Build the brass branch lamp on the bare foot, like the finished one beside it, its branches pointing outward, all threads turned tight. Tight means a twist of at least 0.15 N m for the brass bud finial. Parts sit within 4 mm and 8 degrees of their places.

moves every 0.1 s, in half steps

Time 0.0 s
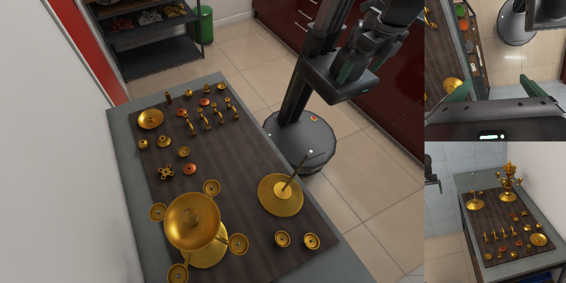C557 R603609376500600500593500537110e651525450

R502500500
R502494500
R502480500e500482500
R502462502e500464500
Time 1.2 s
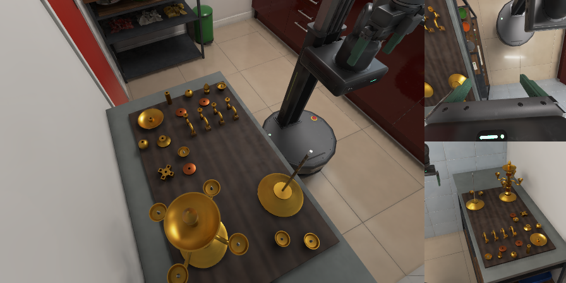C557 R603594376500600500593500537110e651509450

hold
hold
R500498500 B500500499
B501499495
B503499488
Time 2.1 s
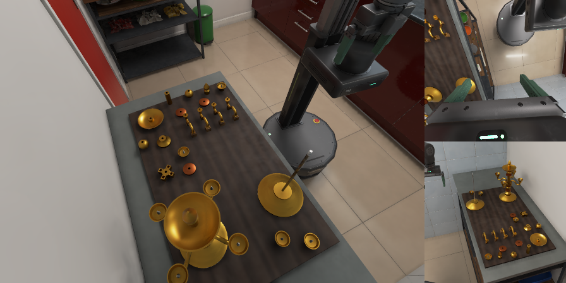C557 R593594377500600500596500528110e649509447

B513495456
B514494450
B516493444
B517493440
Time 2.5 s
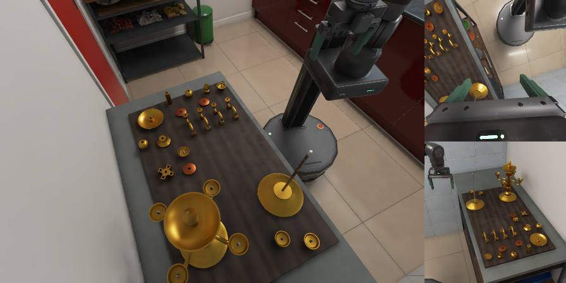C557 R578594380500600500599500512110e645509440

B518492435
B519492431
B521491427
B521491425
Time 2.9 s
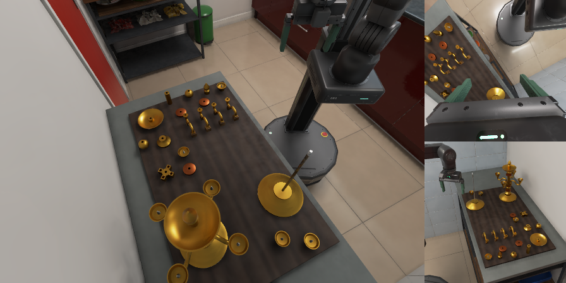C557 R559594388500600500600500490110e637509433

B522490422
B523490420
B523490418
B523490417
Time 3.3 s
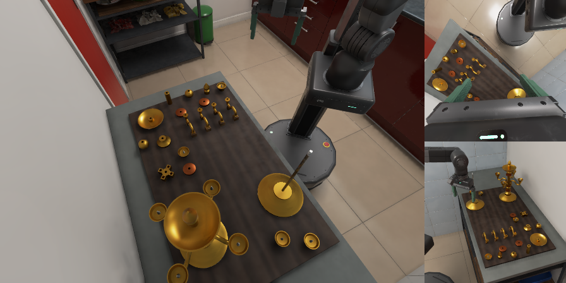C557 R539594403500600500594500466110e626509427

B523489417
B523489417
B523490418
B523490420
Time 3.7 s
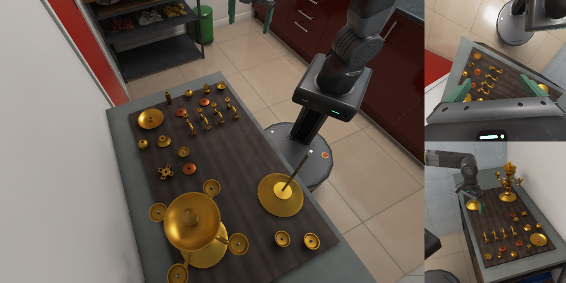C557 R523594422500600500582500443110e614509423

B522490422
B521491424
B520491427
B519491431
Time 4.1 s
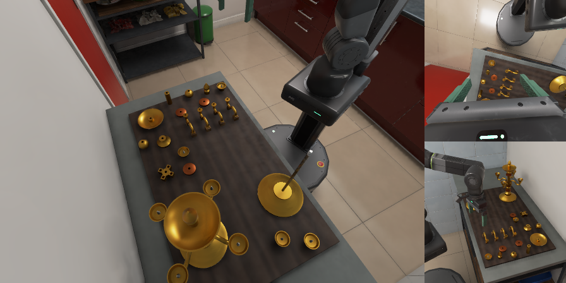C557 R514594442500600500567500426110e602509423

B518492435
B517493439
B516494444
B515494450
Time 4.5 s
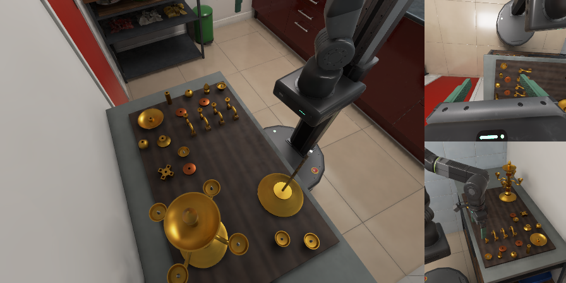C557 R510594460500600500553500415110e592509425

B513495456
B511496461
B509496467
B507497474
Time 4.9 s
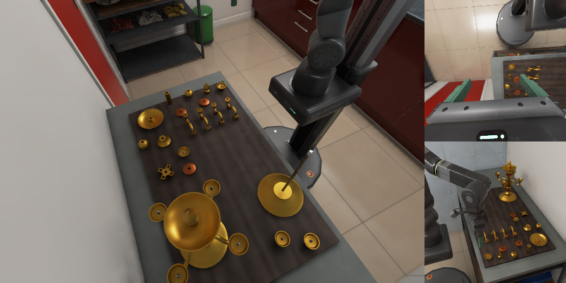C557 R509594471500600500543500410110e587509427

B505498481
B504499488
hold
hold
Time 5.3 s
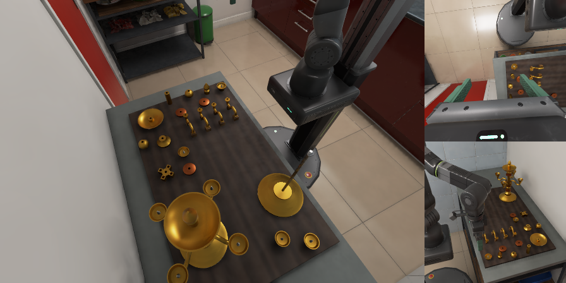C557 R509594474500600500540500408110e585509427

hold
hold
hold
R494508485502508498466
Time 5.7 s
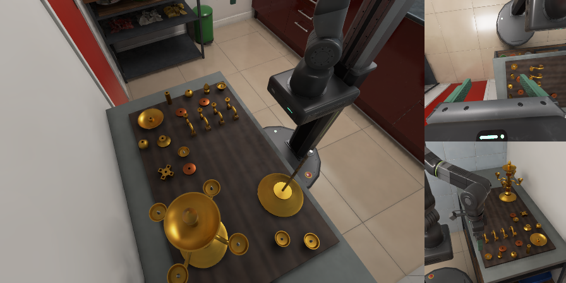C557 R509594473500600500539500408110e585509427

R483520472503516494500
R471532454503524488500
R463542439504532484500
R455552422502540482500
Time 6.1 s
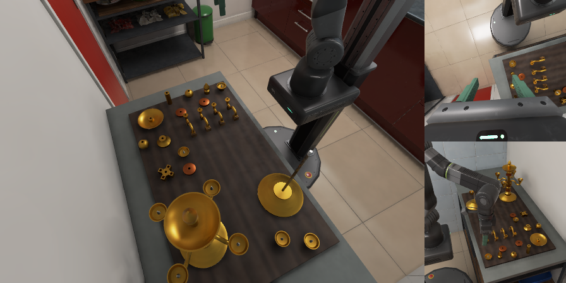C557 R502602462510599502519500402076e577510428

R448560413502546480500
R447562409500550480500
R447562407498550480500
R445560407496550479500
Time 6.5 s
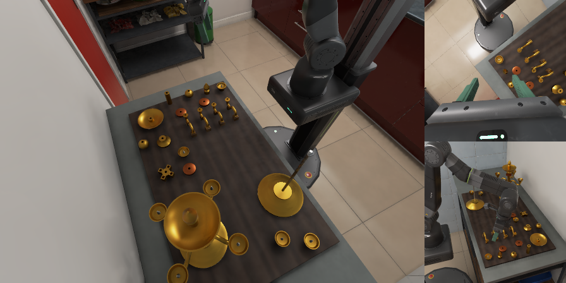C557 R490616442526596496482501402076e557515426

R445560405492550479500
R445560405490550481500
R445560405490548481500
R443560404488548482500
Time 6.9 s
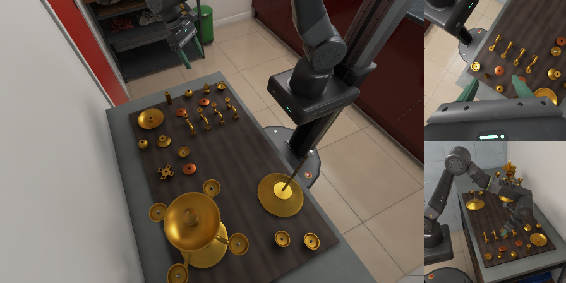C557 R477630421536591479448501415076e536526421

R441560404486550484500
R441558404484552486500
R439558402482550486500
R437558402479550487500
